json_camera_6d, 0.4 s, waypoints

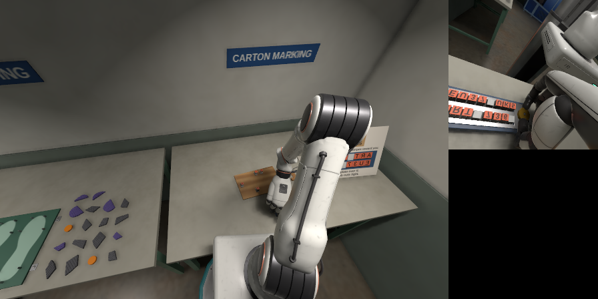R 278 301 813, -1 69 73, -20 71 -67, 10, tips 21 45 154, 25 87 156, 9 64 89, -14 60 80, -31 60 72. Base. Camera 826, 0 -67 -74
{"arm": {"position": [0.278, 0.301, 0.813], "rotation": [0.980, 0.148, -0.133, -0.199, 0.712, -0.673], "gripper": 0.010, "thumb": [0.021, 0.045, 0.154], "index": [0.025, 0.087, 0.156], "middle": [0.009, 0.064, 0.089], "ring": [-0.014, 0.060, 0.080], "little": [-0.031, 0.060, 0.072]}, "base": [0.000, 0.000, 0.000]}

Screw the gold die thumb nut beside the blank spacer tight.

{"arm": {"position": [0.278, 0.300, 0.815], "rotation": [0.966, 0.192, -0.176, -0.260, 0.700, -0.665], "gripper": 0.000, "thumb": [0.027, 0.063, 0.146], "index": [0.028, 0.070, 0.147], "middle": [0.009, 0.064, 0.089], "ring": [-0.015, 0.061, 0.079], "little": [-0.030, 0.059, 0.073]}, "base": [0.000, 0.000, 0.000]}
